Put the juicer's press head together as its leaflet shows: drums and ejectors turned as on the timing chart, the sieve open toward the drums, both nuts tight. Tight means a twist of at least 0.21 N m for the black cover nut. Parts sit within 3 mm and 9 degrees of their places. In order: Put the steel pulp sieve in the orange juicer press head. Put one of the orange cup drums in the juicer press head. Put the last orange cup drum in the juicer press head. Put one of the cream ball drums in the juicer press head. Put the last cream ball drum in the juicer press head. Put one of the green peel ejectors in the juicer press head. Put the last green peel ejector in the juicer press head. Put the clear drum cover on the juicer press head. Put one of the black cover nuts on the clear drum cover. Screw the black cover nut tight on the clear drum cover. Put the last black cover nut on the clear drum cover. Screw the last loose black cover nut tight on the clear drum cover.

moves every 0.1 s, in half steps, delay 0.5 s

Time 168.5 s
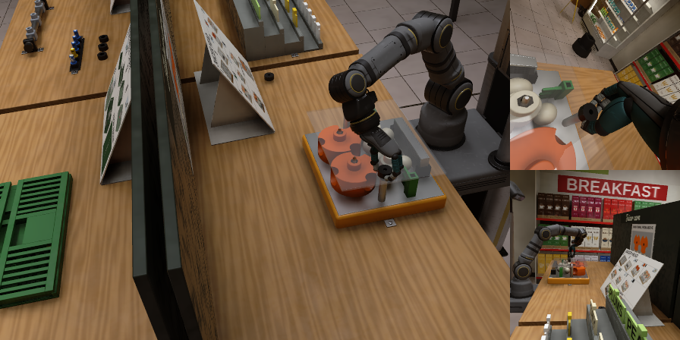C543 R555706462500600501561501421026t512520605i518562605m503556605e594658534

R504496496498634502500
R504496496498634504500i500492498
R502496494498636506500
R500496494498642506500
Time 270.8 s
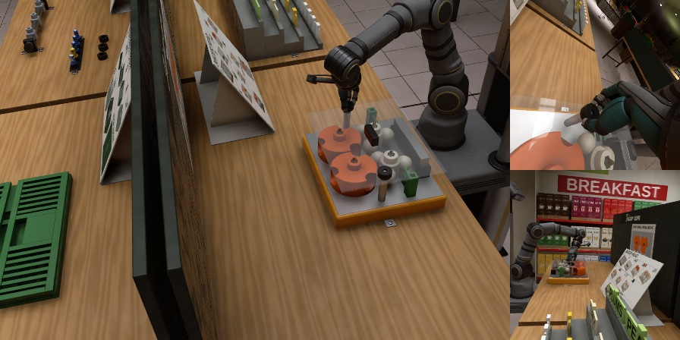C543 R543706528499600500544501590024t513524604i517561605m503559606e596655552

R494496502500484498500t500499500i500501500m500501500
R494496502500472498500i500501500m500501500
R496496502500450498500t500498500i500502500m500501500
R498498500500424498500t500497500i500502500m500501500
R500498500500396500500t500495500i500504500m501504499
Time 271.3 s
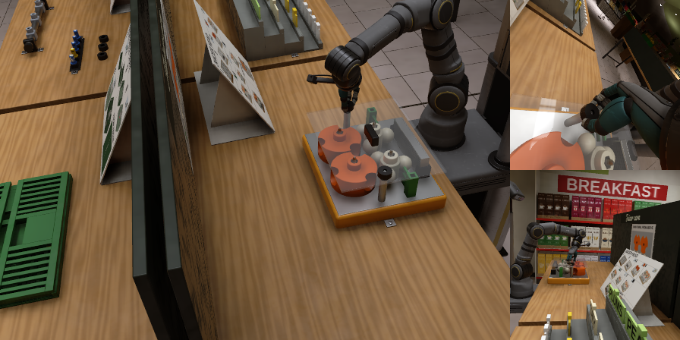C543 R544706528499600500543501590024t513523604i517561605m503558606e596655552

R502500500500376500500t500493500m501505499
R502500502502364500500i500501500m501505499
R502498504502360500500i500499500m501501500
R500496506502356502500
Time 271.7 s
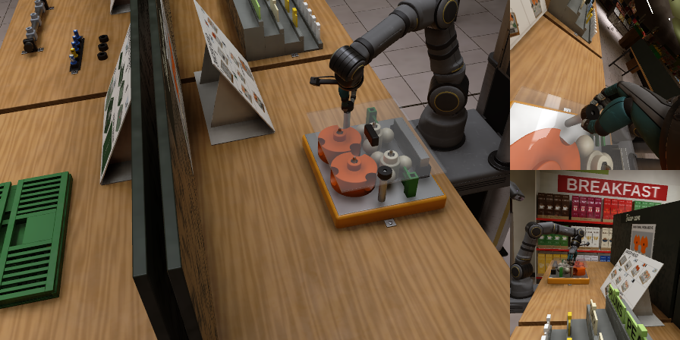C543 R543706528499600500527501596028t513522604i517563605m502562606e599654551

R500494506500356502500
R500494506500356502500m500499500
R500496504500356502500t500499501
R498496504500354504500
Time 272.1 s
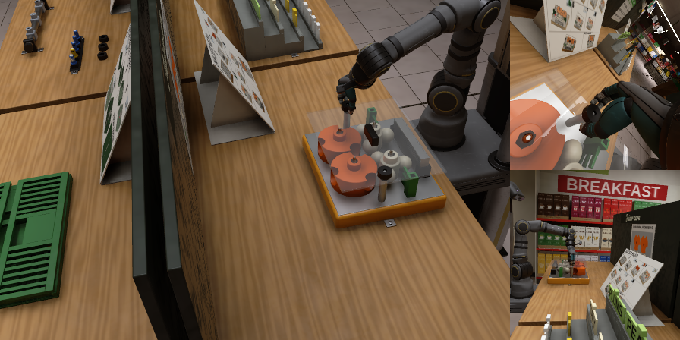C543 R543707527501600499464501593039t513515604i517566605m503567605e620652543

R498498504500354502500
R496500504498356502500
R496502506500356502500
R494502504498356502500
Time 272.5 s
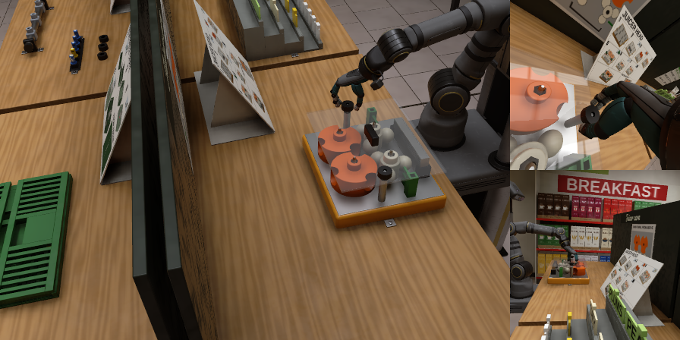C543 R544706528501600499409501542039t513514604i517565605m504566605e641656544

R494502504498356502500
R494502504498356502500
R494502504498354502500
R494500502498354502500
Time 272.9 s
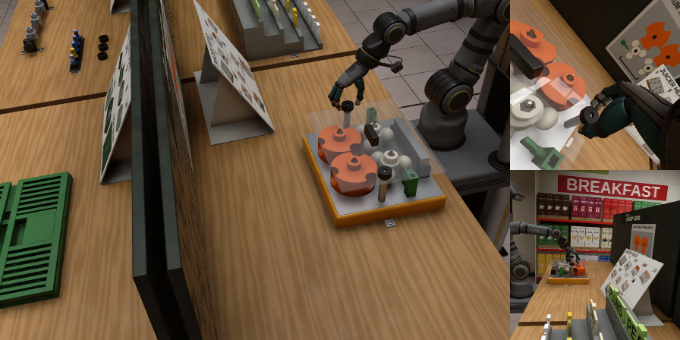C543 R544706528501600500406501466039t512513605i517565605m504565605e643657560

R494498502498354504500
R494496500498356504500
R496496498498358504500
R496498496498372502500
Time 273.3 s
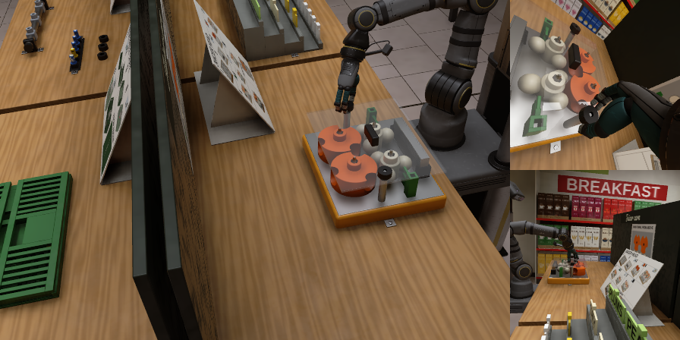C543 R544706529501600500456501410039t512513605i517565605m504565605e630656570

R498500498498394498500
R498502500500428496500
hold
hold
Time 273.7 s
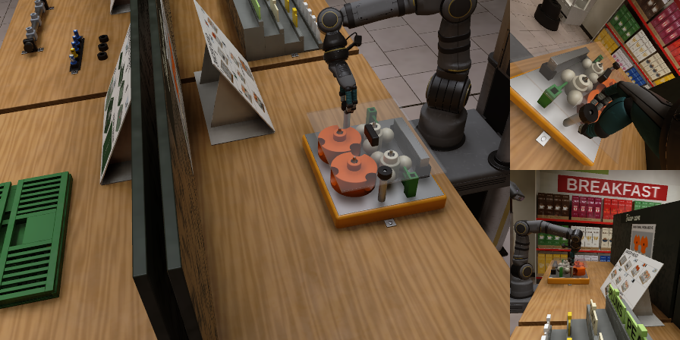C543 R543706529500600500532500405039t512513605i517565605m504565605e612652556

hold
hold
hold
R500500502500502500500t500504500i500497500m500497500
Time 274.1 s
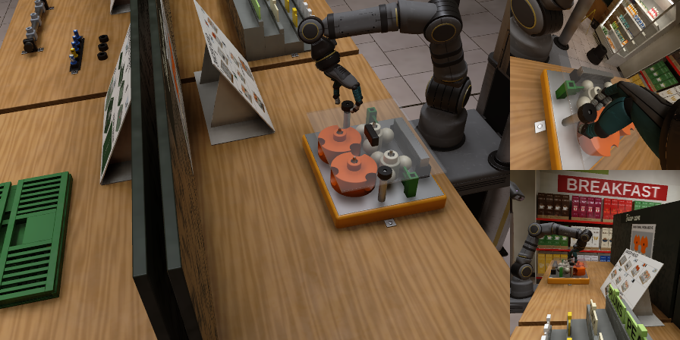C543 R543706528500600500576500435039t512513605i517565605m504565605e599656538

R500500502500508500500t500506500i500495500m500495500
R500500502500520500500i500495500m500495500
R500500502500534500500t500505500i500495500m500495500
R500500502500556500500t500505500i501500500m500495500
R500498502500580500500t500506500m500495500
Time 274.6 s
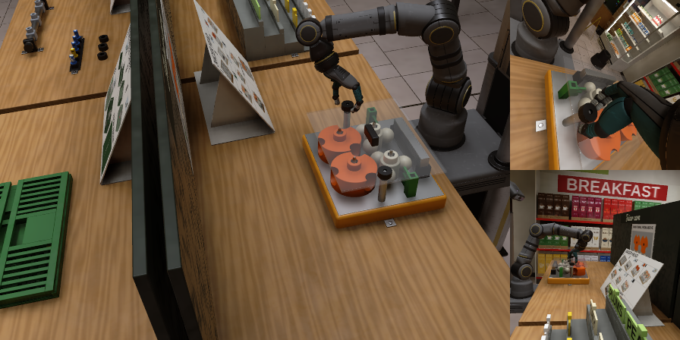C543 R543706528500600500579500439039t512514605i517565605m504565605e598657537

R500498502500606500500t500503500i500501500m500494500
R500500502498628500500t501504499i499495499m500499499
R502500502498642500500t502509497i499493498m500498498
R502500500496652500500t503514496i499490498m500496498
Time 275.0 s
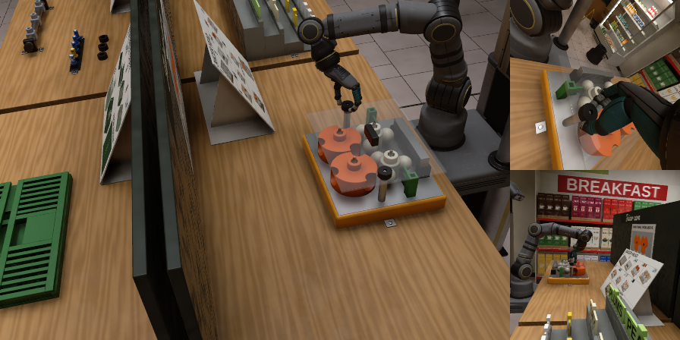C543 R543706528500600500571500430028t513520605i518561606m504559605e599656538

R502496500498656502500t503514496m500495498
R502494498498658504500
R502494496500658504500
R500494496500658504500t505514496
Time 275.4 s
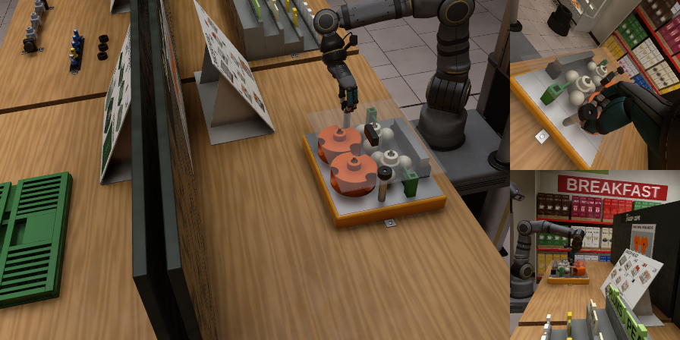C543 R543706529500600501523501403025t511522605i518561605m503557606e609652552

R500496494500658504500
R498496494500658504500
R498496494500660504500
R496498494502660502500
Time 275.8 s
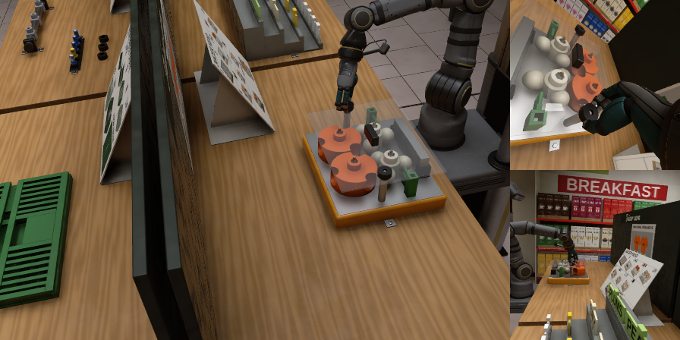C543 R543706529502600501444501417023t510522604i517559605m503556605e628655571

R494498494502660502500
R494496494502660502500
R494496494502660502500
R492496494502660502500t507514496
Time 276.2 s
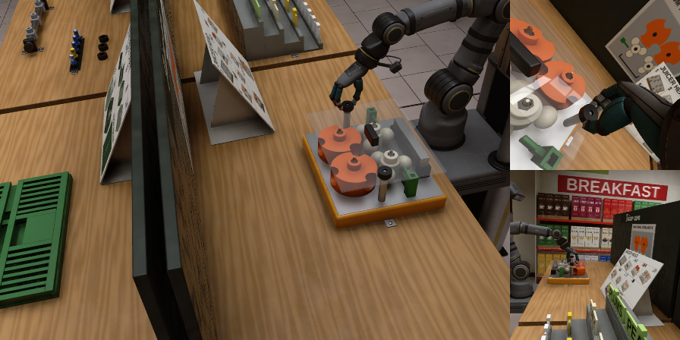C543 R544706529502600500401502487023t510522604i517559605m503557605e643657560

R492496494502658502500
R490494496502656502500
R490494498502642502500e313514569
R490496500502620500500t507511497i500490498m501493498e353526552
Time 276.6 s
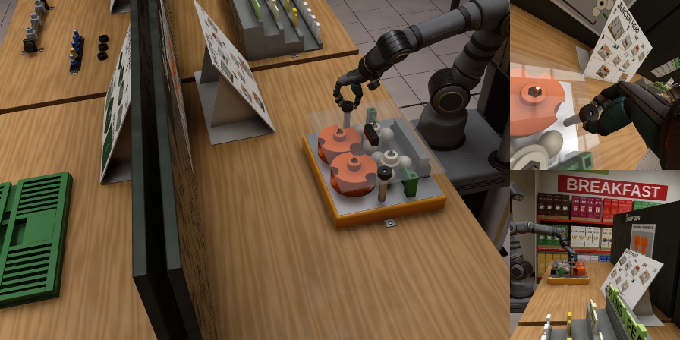C543 R544706529502600499425502566023t510522604i517559605m503557605e639656544

R492496502504582498500
R492498502502546498500
hold
R494496502
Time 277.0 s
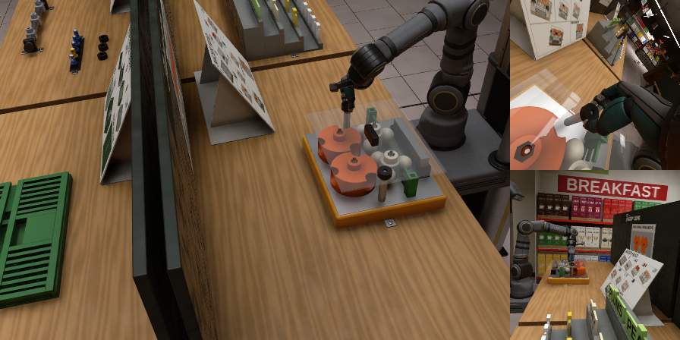C543 R544706528500600498499502600023t510524604i517561605m503559605e614652545

hold
hold
R498500502
hold
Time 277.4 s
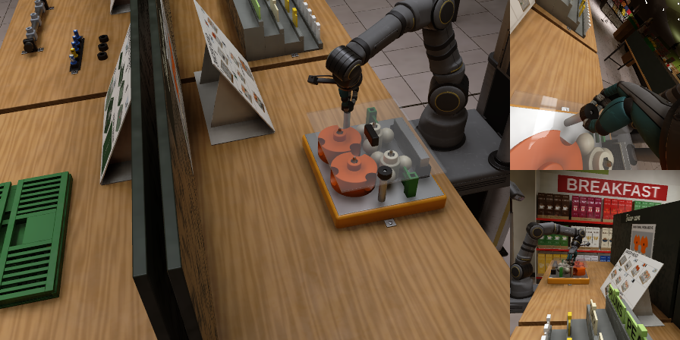C543 R544706528500600500541501591023t511524604i518561606m503559606e597655551

hold
hold
R498500502
hold
hold
